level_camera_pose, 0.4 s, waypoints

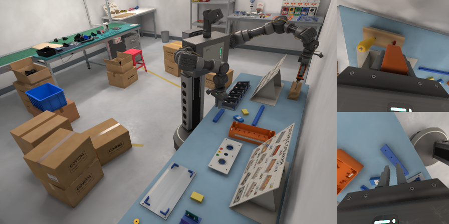R 297 825 1220, 0 100 0, -53 0 85, 18. L 954 715 1455, 0 100 -1, -54 -1 -84, 42. Base. Camera 931, -3 57 82, 100 6 0
R574706555500600500447500585018 L738679614500600499446499416042 B500500500

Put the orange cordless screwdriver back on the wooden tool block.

L738690614500600499446499416032
